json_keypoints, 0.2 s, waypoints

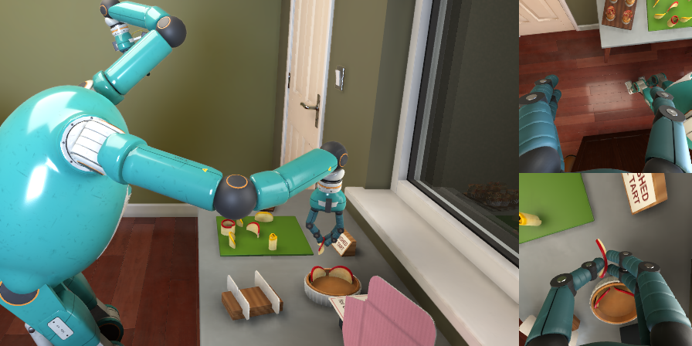R 616 -309 86, 6 12 -99, 90 -44 0, 1, tips 0 -10 146, 12 9 147, -12 8 147. L 244 429 415, 35 -14 -93, -38 -92 0, 126, tips 0 75 145, 12 -74 147, -12 -74 147. Base. Camera 15 -1357 634, 35 89 -30, 94 -35 5
{"right": {"points": [608.3, -323.2, 205.3, 606.3, -304.2, 86.4, 625.2, -313.4, 86.5], "thumb": [0.0, -9.6, 145.7], "index": [11.5, 8.6, 146.7], "middle": [-11.5, 8.5, 146.7]}, "left": {"points": [202.1, 445.6, 526.8, 215.7, 361.2, 415.2, 271.5, 496.2, 415.6], "thumb": [0.0, 75.2, 145.4], "index": [11.5, -74.1, 146.5], "middle": [-11.5, -74.1, 146.5]}, "base": [0.0, 0.0, 0.000]}

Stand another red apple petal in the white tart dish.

{"right": {"points": [603.1, -373.9, 211.3, 605.5, -355.4, 92.3, 621.9, -366.9, 92.5], "thumb": [0.0, -8.8, 145.6], "index": [11.5, 8.2, 146.8], "middle": [-11.5, 8.1, 146.8]}, "left": {"points": [201.8, 445.4, 526.6, 215.3, 361.1, 415.0, 271.2, 496.1, 415.5]}, "base": [-0.1, -0.2, 0.000]}
